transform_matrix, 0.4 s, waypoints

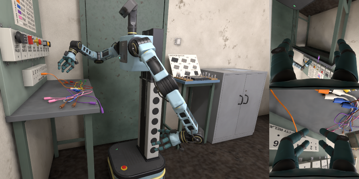R 515 -126 970, 42 46 -78, -74 67 -1, 26, tips 19 -21 131, 19 21 131, -19 21 131, -19 -21 131. L 2 365 605, 64 -67 -39, 68 72 -12, 112, tips 19 66 131, 19 -66 131, -19 -66 131, -19 66 131. Base. Camera 420 1070 1101, -34 -91 -24, -94 34 2
right matrix: -0.517 -0.744 0.423 0.515 -0.586 0.668 0.459 -0.126 -0.623 -0.010 -0.782 0.970; gripper: 0.026; thumb: 0.019 -0.021 0.131; index: 0.019 0.021 0.131; middle: -0.019 0.021 0.131; ring: -0.019 -0.021 0.131
left matrix: -0.364 0.679 0.637 0.002 0.185 0.723 -0.666 0.365 -0.913 -0.125 -0.389 0.605; gripper: 0.112; thumb: 0.019 0.066 0.131; index: 0.019 -0.066 0.131; middle: -0.019 -0.066 0.131; ring: -0.019 0.066 0.131
base: 0.000 0.000 0.000

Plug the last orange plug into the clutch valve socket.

right matrix: -0.079 -0.995 0.067 0.484 -0.831 0.103 0.547 -0.128 -0.551 -0.013 -0.834 0.931; thumb: 0.018 -0.021 0.131; ring: -0.019 -0.020 0.130
left matrix: -0.364 0.679 0.637 0.002 0.185 0.723 -0.665 0.365 -0.913 -0.124 -0.389 0.605
